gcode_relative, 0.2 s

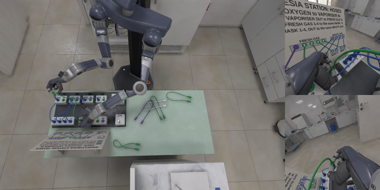R 679 -193 1022, 82 16 -55, 19 -98 0, 3, tips 18 33 107, 19 57 109, 6 45 63, -10 43 56, -22 41 51. L 733 -13 827, 10 -69 -72, -98 -19 5, 3, tips 20 -33 107, 18 -57 108, 6 -45 63, -10 -43 56, -22 -41 51. Base. Camera 719 462 1963, -33 -14 -93, -49 87 4

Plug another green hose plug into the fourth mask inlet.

T1 G91 G1 X0.0 Y0.0 Z0.0 A0.0 B0.0 C0.0 S0.0
T2 G91 G1 X-0.3 Y-0.1 Z-0.6 A0.0 B0.0 C0.0 S0.0
